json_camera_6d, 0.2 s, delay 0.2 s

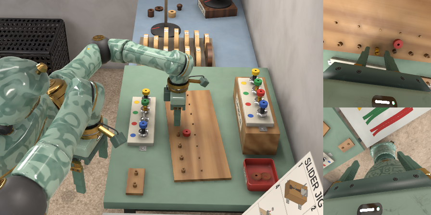R -162 146 1095, -1 79 61, -32 57 -75, 110. L 51 33 1554, -1 79 61, -2 61 -79, 43. Base. Camera 1014, 1 -79 -61
{"right": {"position": [-0.162, 0.146, 1.095], "rotation": [0.947, 0.200, -0.251, -0.321, 0.575, -0.753], "gripper": 0.110}, "left": {"position": [0.051, 0.033, 1.554], "rotation": [1.000, 0.018, -0.008, -0.017, 0.612, -0.791], "gripper": 0.043}, "base": [0.000, 0.000, 0.000]}

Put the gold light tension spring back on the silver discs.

{"right": {"position": [-0.161, 0.146, 1.095], "rotation": [0.947, 0.200, -0.251, -0.321, 0.575, -0.753], "gripper": 0.110}, "left": {"position": [0.051, 0.033, 1.554], "rotation": [1.000, 0.018, -0.008, -0.018, 0.613, -0.790], "gripper": 0.008}, "base": [0.000, 0.000, 0.000]}
